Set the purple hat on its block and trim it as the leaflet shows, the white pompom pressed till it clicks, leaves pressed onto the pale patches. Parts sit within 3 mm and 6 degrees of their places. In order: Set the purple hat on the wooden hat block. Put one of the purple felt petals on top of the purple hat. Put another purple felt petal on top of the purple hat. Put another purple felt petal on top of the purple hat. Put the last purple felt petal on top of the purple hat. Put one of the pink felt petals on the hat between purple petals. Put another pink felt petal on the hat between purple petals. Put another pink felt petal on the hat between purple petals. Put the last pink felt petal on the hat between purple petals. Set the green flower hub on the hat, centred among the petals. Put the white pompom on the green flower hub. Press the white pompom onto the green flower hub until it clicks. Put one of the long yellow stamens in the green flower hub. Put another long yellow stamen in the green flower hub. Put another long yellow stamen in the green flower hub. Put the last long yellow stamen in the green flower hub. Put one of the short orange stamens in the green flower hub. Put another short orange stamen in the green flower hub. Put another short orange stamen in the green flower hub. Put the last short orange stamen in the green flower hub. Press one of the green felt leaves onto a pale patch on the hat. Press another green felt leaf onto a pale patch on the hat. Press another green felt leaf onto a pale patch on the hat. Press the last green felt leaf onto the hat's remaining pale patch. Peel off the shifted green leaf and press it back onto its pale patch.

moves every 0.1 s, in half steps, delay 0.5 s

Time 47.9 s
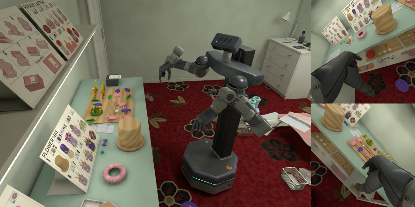C531 R520668616500600501407500464033t515514625i515580626m506544574r490541566l479539559e536660690 L564677472500600500593500536072t515512623i515395624m506456575r490460566l479461560e648675477

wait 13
L501500502
R501506502e500508500 L501506502e500508500
R501518502e500520500 L502516503e500518500
R502528503e500530500 L502526503e499528498
R502534503e500536500 L501534502e497536500
R501542502e500542500 L502542499e498542501
R503548500e500546500 L503546500e501546502
R503546500e500544500 L502544503e500544500
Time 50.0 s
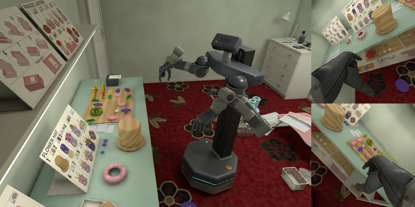C531 R520669616500600501407500464033t515514625i515580626m506544574r490541566l479539559e536660690 L564678472500600500593500536072t515512623i515395624m506456575r490460566l479461560e648676477

R501542502e500544500 L501542502e500544500
R501540502e500542500 L501540502e498542501
R501532502e500534500 L501534502e497534500
R501534502e500536500 L501534502e499534498
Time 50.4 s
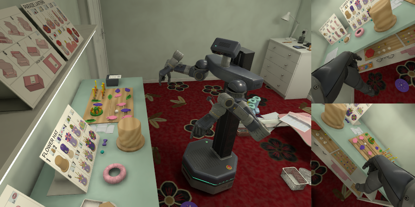C531 R520678616500600501407500464033t515514625i515580626m506544574r490541566l479539559e536668690 L565687472500600500593500536072t515512623i515395624m506456575r490460566l479461560e648684477

R501542502e500544500 L501542502e500542500
R501542502e499542498 L501540502e498542501
R501534502e499534498 L501532502e497534500
R501532502e499534498 L501530502e499532498
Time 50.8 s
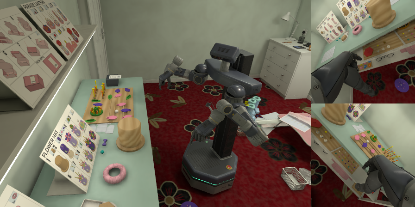C531 R520688616500600501407500464033t515514625i515580626m506544574r490541566l479539559e536680690 L565698472500600500593500536072t515512623i515395624m506456575r490460566l479461560e649696477

R501536502e500538500 L503536500e499538498
R503540500e500542500 L503540500e500544500
R501540502e499542498 L501540502e500544500
R501536502e499540498 L501536502e497538500
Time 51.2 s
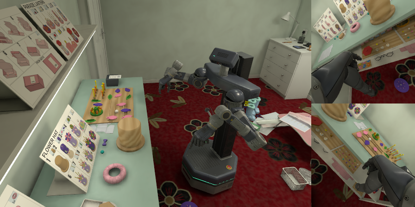C531 R520697616500600501407500464033t515514625i515580626m506544574r490541566l479539559e536689690 L564706472500600500593500536072t515512623i515395624m506456575r490460566l479461560e649704477

R501536502e500538500 L501536502e497536500
R501536502e500538500 L501536502e499536498
R501542502e500542500 L501540502e500542500
R503538500e500540500 L501538502e497540500
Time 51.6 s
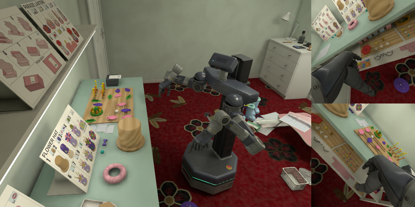C531 R520705616500600501407500464033t515514625i515580626m506544574r490541566l479539559e536695690 L565714472500600500593500536072t515512623i515395624m506456575r490460566l479461560e649711477

R503538500e500540500 L501538502e499540498
R501540502e500542500 L501540502e499540498
R501538502e499540498 L501536502e497538500
R501528502e499532498 L501526502e496530498
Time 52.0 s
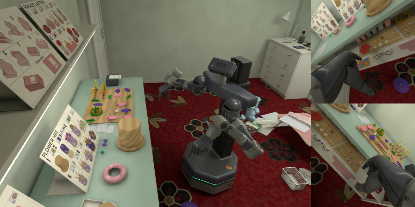C531 R520715616500600501407500464033t515514625i515580626m506544574r490541566l479539559e536706690 L565724472500600500593500536072t515512623i515395624m506456575r490460566l479461560e649722477

R501518502e499522498 L501518502e496522498
R501510502 L501510502
hold
hold
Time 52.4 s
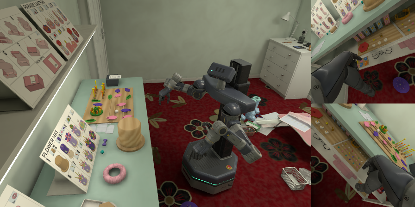C531 R520723616500600501407500464033t515514625i515580626m506544574r490541566l479539559e536713690 L565732472500600500593500536072t515512623i515395624m506456575r490460566l479461560e649729477

hold
hold
hold
hold
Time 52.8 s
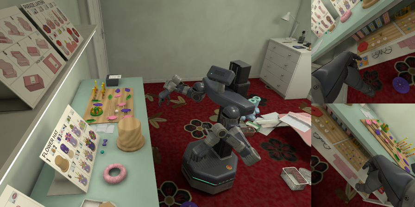C531 R520726616500600501407500464033t515514625i515580626m506544574r490541566l479539559e536718690 L564735472500600500593500536072t515512623i515395624m506456575r490460566l479461560e648734477

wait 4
L502532503500506500500t500494502i500512502
L504570505500512500500t500488502i500517502
L504602505500516500500t500489501i500516501e527578527
L505622506500518500500t500489500i500511500e533586538
L505630511498520501500t500491499i500511500e528590549
L504630512498522501500t500490500i500512500e526586555
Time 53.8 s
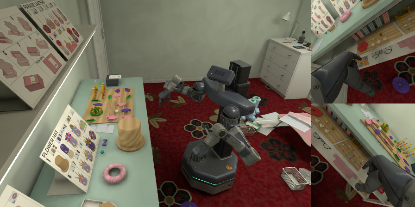C531 R520727616500600501407500464033t515514625i515580626m506544574r490541566l479539559e536718690 L565738472500600500594500534070t515511623i515397624m506456575r490460566l479461560e649737478

L505628514500522500500t500489500i500512500e523578558
L505628514500520500500t500489500i500511500e519570560
L506630515500520500500t500490500i500506500e515564561
L506630515500520500500t500491500i500504500e512556561
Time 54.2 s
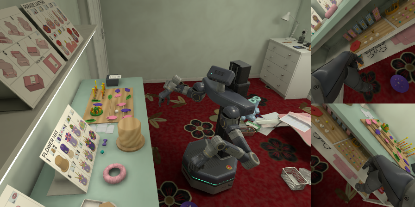C531 R520727616500600501407500464033t515514625i515580626m506544574r490541566l479539559e536718690 L565761473501600500597499523048t515498625i515415626m506456575r490460566l479461560e653750483

L507628517498520501500t500498500e507546557
L507628517498522501500t500492498i501512497m500500499r500499499l500500499e503540552
L509628518500522500500t500497500i500501500m500501500r500499500l501500500e496534545
L508628521500520500500t500496500m500500501l501500500e491528539
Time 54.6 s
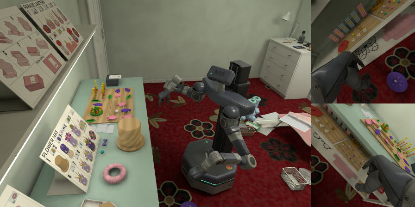C531 R520727616500600501407500464033t515514625i515580626m506544574r490541566l479539559e536718690 L566794476501600500600499504026t515484625i515430626m506456574r490460566l479461560e659771499

L508628521498520501500t501491498i501506498m500500499r500500499l500500499e488524531
L509628518498522501500t500499500i500498500m500499500r500501500l499500500
L509626518498522501500i499497500
L507624517498520501500m500500501r500500501l500500501
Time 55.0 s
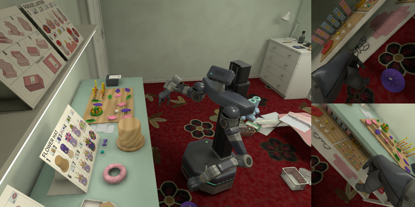C531 R520727616500600501407500464033t515514625i515580626m506544574r490541566l479539559e536718690 L568823480500600500599500488014t515476624i516437624m506457574r490460566l479461559e660780511

L505606514500516500500
L504580509500514500500
L502542503
L501510502
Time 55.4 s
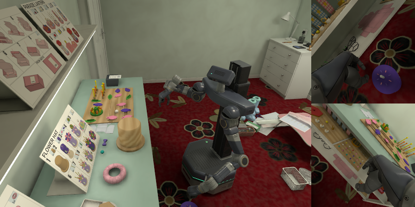C531 R520727616500600501407500464033t515514625i515580626m506544574r490541566l479539559e536718690 L569853485500600500596500472013t515473624i516434625m506456574r490460566l478461559e655785516

hold
hold
hold
hold
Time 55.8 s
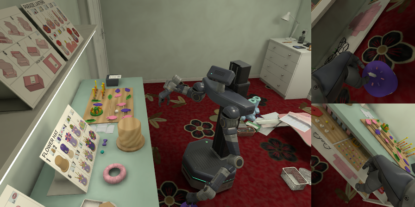C531 R520727616500600501407500464033t515514625i515580626m506544574r490541566l479539559e536718690 L570871487500600500593500462016t515475624i515432625m506456575r490460566l478461560e648787515

L499516498
L499534498
L499538498
L499532498
L502530499
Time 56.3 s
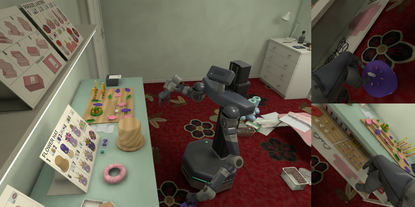C531 R520727616500600501407500464033t515514625i515580626m506544574r490541566l479539559e536718690 L570871487500600500593500462016t515475624i515432625m506456575r490460566l478461560e648787516

L502528499498500501500
L500516500
hold
hold
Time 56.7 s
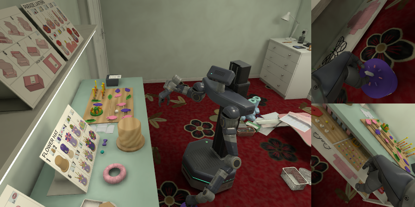C531 R520727616500600501407500464033t515514625i515580626m506544574r490541566l479539559e536718690 L570878487500600500593500462016t515475624i515432625m506456575r490460566l478461560e644787515

Lt500496500i500503500
Lt500495500
Li500504500
Lt500496500i500504500
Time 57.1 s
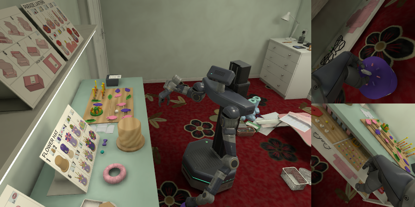C531 R520727616500600501407500464033t515514625i515580626m506544574r490541566l479539559e536718690 L570883486500600500593500462016t515475624i515432625m506456575r490460566l478461560e640787514

Lt500497500i500504500
Lt499497500i500504500
Lt500496500i501504500
Li501504500
Lt500496500i500504500
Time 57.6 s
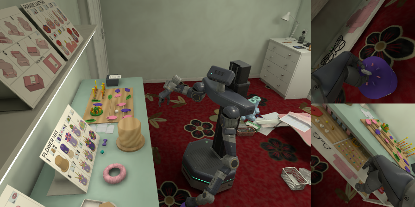C531 R520727616500600501407500464033t515514625i515580626m506544574r490541566l479539559e536718690 L570883486500600500593500462010t515470624i515435625m506456575r490460566l478461560e640787514

Lt500496500i500504500
Lt500496500i500499500
Lt500498499i500503499m500500499r500500499l501500499
L500498500m500500498r500500498l501500498
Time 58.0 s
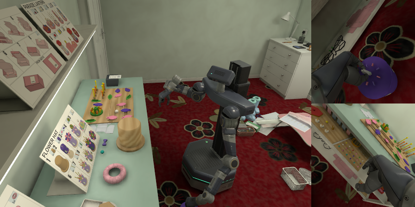C531 R520727616500600501407500464033t515514625i515580626m506544574r490541566l479539559e536718690 L570883486500600500593500462002t515466624i516440625m506456575r490460566l478461560e640787514

L500488500t500498499i501506499m500500497r500500497e508494494
L500480500i501505499m500500497l500499498e516494495
L500476500i500503499
L501476502r500499499
L497472502
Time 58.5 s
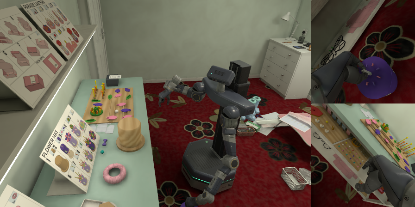C531 R520727616500600501407500464033t515514625i515580626m506544574r490541566l479539559e536718690 L570882486500600500593500462000t515464624i516441626m506456574r490460566l479461559e640787514

L491464504
L486454505
L482442506
L478430507
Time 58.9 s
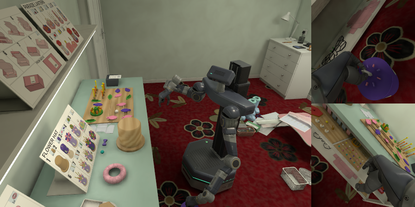C531 R520727616500600501407500464033t515514625i515580626m506544574r490541566l479539559e536718690 L570878486500600499593500462000t515465624i516443625m506456571r490460563l479460557e644786514

L476420508e518488484
L471412511e515484479
L469406512e508484477
L468404514502498499500e504484475
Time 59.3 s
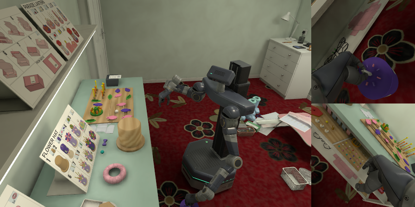C531 R520727616500600501407500464033t515514625i515580626m506544574r490541566l479539559e536718690 L568871487500600500593500462000t515465624i516443625m506456571r490459563l479460557e646786514

L468402514e497482472
L467402516e492478469
L467404516e490476465
L469404518e483474463
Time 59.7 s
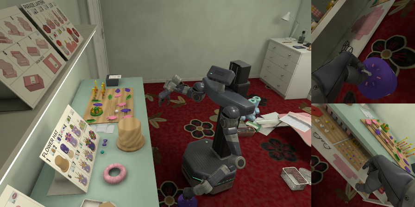C531 R520727616500600501407500464033t515514625i515580626m506544574r490541566l479539559e536718690 L562854489500600499593500462000t515465624i516443625m506456571r490459563l479460557e650784512

L470404520501498502500e480472463
L470404520
L469404522
L471404524
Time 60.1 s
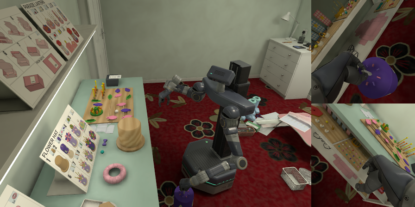C531 R520727616500600501407500464033t515514625i515580626m506544574r490541566l479539559e536718690 L555832492500600500593500463000t515464624i516443625m506456571r490459563l479460557e650780506

L472404523500498500500e460456460
L473404525e459452461
L476404528e455452466
L477404529e453450470
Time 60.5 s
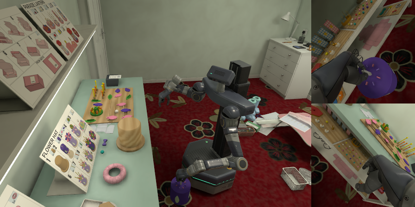C531 R520727616500600501407500464033t515514625i515580626m506544574r490541566l479539559e536718690 L547808497500600500593500464000t515464624i516443625m506456571r490459563l479460557e644772495

L478404531e451444471
L481404531
L486404532500498500500
L491402532
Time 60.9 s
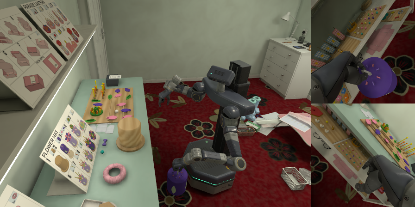C531 R520727616500600501407500464033t515514625i515580626m506544574r490541566l479539559e536718690 L541790501500600500594500465000t515464624i516443625m506456571r490459563l479460557e637764489

L495404531e458436486
L501410532e463436490
L506416528e472444493
L508426524t501496499m500500499
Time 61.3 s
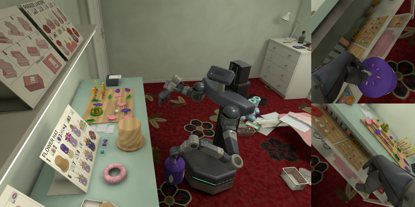C531 R520727616500600501407500464033t515514625i515580626m506544574r490541566l479539559e536718690 L536768508500600500594500465000t515464624i516443625m506456571r490459563l479460557e627752482

L509438518500498500500
L508452514
R503498500 L508464511
L508474507
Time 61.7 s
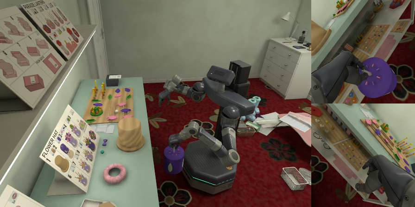C531 R520727616500600501407500464033t515514625i515580626m506544574r490541566l479539559e536718690 L535747515500600500594500466000t515464624i516443625m506456571r490459563l479460557e617739479

L505484504
hold
L501498502
hold
